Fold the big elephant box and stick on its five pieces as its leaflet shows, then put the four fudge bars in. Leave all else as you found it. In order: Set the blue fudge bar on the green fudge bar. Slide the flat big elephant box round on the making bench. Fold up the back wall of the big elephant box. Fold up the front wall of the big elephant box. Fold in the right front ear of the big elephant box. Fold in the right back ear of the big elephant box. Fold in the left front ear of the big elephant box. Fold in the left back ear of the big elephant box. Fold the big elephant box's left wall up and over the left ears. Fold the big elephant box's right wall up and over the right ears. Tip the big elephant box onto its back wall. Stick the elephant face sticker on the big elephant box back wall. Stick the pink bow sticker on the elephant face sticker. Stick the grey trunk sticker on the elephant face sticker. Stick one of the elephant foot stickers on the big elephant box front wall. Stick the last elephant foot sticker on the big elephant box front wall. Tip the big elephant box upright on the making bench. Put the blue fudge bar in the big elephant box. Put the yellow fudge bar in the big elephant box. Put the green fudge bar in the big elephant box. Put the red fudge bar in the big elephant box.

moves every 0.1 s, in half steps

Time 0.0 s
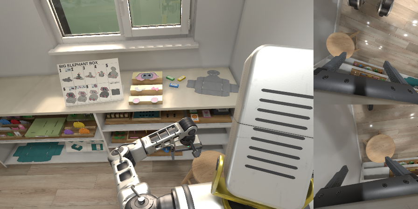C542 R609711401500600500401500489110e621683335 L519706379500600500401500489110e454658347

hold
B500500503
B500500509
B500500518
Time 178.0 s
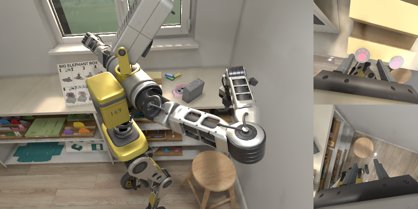C542 R569655400518598511553500415046e546604323 L447715506501600500600499497068e389620526

L487506499
hold
L500500500
hold
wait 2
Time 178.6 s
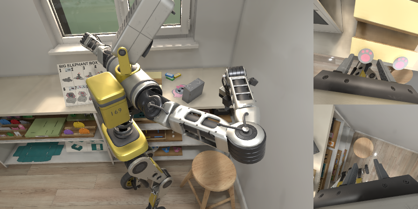C542 R569655400518598511553500415046e546604323 L445715506500600500600500497068e388620526

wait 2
L501502499
hold
L500500500
hold
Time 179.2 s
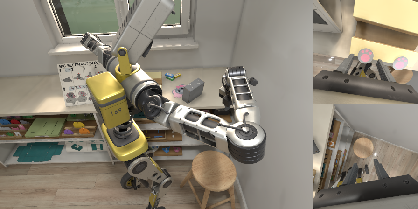C542 R569655400518598511553500415046e546604323 L445716506500600500600500497068e389620526

L500502500
L500516497
L501532496
L501536496
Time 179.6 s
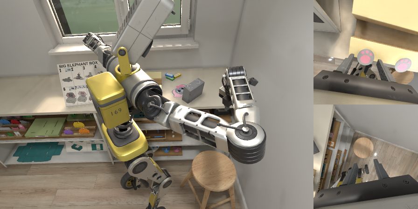C542 R569655400518598511553500415046e546604323 L445720506500600500600500497068e391621528

L503530497500502500500
L500516497
hold
hold
L499500501500500500483
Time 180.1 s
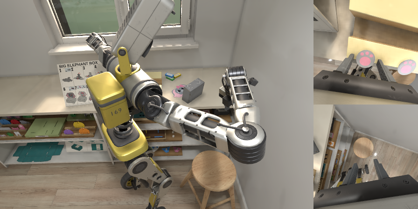C542 R569655400518598511553500415046e546604323 L445723505500600500600500496068e395622530

hold
hold
L501500501500500500496
hold
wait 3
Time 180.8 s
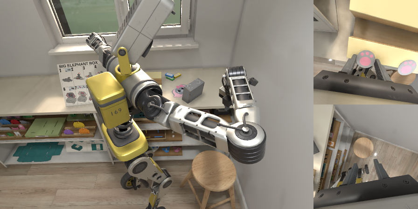C542 R569655400518598511553500415046e546604323 L445723505500600500600500497053e395622530

L522486509501496501500
L547474519501492501500
L573472527503488503500
L590478532504486501500
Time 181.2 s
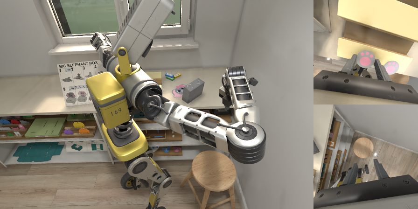C542 R569655400518598511553500415046e546604323 L457718510499600501600501503053e400623533

L599480534504482501500
L602480534503480503500
L603478533504480504500
L602478531506480503500
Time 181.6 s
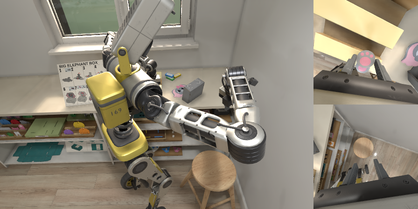C542 R569655400518598511553500415046e546604323 L478714517496600504598503518053e419625539

L602474529507478501500
L600470524507478501500
L600466519506478503500
L601464514506476503500
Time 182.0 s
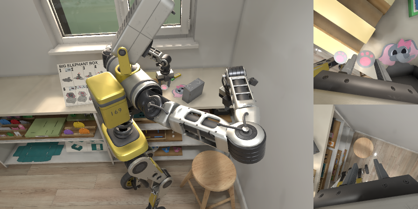C542 R569655400518598511553500415046e546603323 L497708522494600507595504532053e438626540

L601462512507476501500
L599462507507478501500e594486481
L601462506507478501500
L602462505507478501500
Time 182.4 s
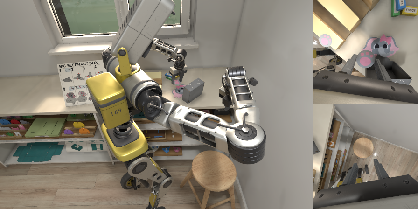C542 R569655400518598511553500415046e546604323 L522699524490599511587503550053e458623536

L602466505507480501500
L603472503508482500500
L605482504507482498500
L605490507506484500500
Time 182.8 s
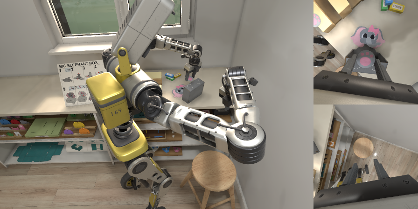C542 R569655400518598511553500415046e546604323 L541694524488598514580501560053e478623526

L585508508506488500500
L561522505504492498500
L530520506503494500500
L510510504501498499500
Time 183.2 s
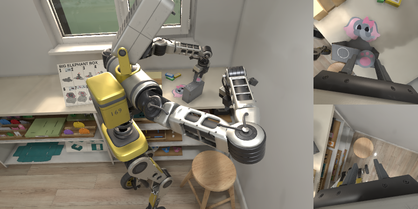C542 R569655400518598511553500415046e546604323 L555697525486598515575501566053e492627512

hold
hold
hold
L504510501
